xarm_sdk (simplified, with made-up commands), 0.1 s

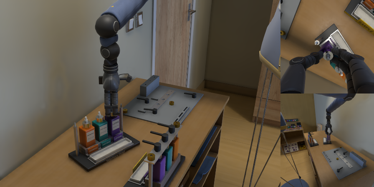R 759 -174 162, 0 0 -100, 1 100 0, 21, tips 0 -22 177, 15 21 178, -15 22 178. Base. Camera 705 1090 841, -5 -90 -43, -100 5 1
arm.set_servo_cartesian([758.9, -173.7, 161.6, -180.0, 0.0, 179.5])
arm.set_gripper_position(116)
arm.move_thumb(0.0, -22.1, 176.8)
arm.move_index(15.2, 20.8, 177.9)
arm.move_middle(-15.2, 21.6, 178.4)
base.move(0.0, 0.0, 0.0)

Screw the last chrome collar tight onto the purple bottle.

arm.set_servo_cartesian([759.0, -174.0, 162.0, -180.0, -0.1, 167.0])
arm.set_gripper_position(36)
arm.move_thumb(0.0, -12.0, 173.3)
arm.move_index(15.2, 14.0, 175.7)
arm.move_middle(-15.2, 13.1, 176.1)
